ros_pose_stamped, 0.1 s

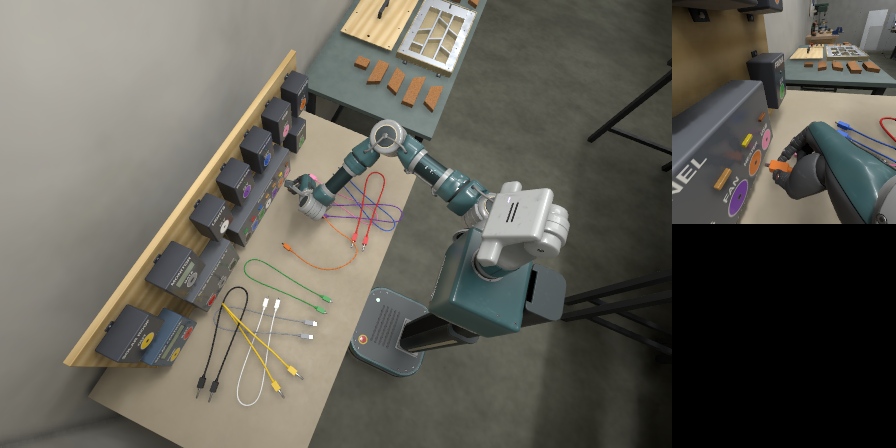R 657 -189 86, 64 -2 -77, -4 -100 0, 1, tips 15 35 124, 16 57 125, 6 45 62, -10 43 56, -22 41 51. Base. Camera 339 364 1211, 9 -39 -91, -91 -40 9
pose: {position: {x: 0.6571, y: -0.1888, z: 0.0861}, orientation: {x: 0.940, y: -0.019, z: 0.339, w: 0.005}}
gripper: {position: 0.0012}
thumb: {thumb_x: 0.0154, thumb_y: 0.0351, thumb_z: 0.1237}
index: {index_x: 0.0164, index_y: 0.0573, index_z: 0.1252}
middle: {middle_x: 0.0063, middle_y: 0.0452, middle_z: 0.0623}
ring: {ring_x: -0.0102, ring_y: 0.0434, ring_z: 0.0557}
little: {little_x: -0.0218, little_y: 0.0415, little_z: 0.0509}
base: {forward: 0.0000, left: 0.0000, turn_left: 0.000}

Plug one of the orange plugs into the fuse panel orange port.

pose: {position: {x: 0.6693, y: -0.1881, z: 0.0868}, orientation: {x: 0.940, y: -0.028, z: 0.339, w: 0.007}}
gripper: {position: 0.0000}
thumb: {thumb_x: 0.0207, thumb_y: 0.0672, thumb_z: 0.1086}
index: {index_x: 0.0223, index_y: 0.0255, index_z: 0.1073}
middle: {middle_x: 0.0063, middle_y: 0.0452, middle_z: 0.0622}
ring: {ring_x: -0.0103, ring_y: 0.0437, ring_z: 0.0554}
little: {little_x: -0.0213, little_y: 0.0415, little_z: 0.0509}
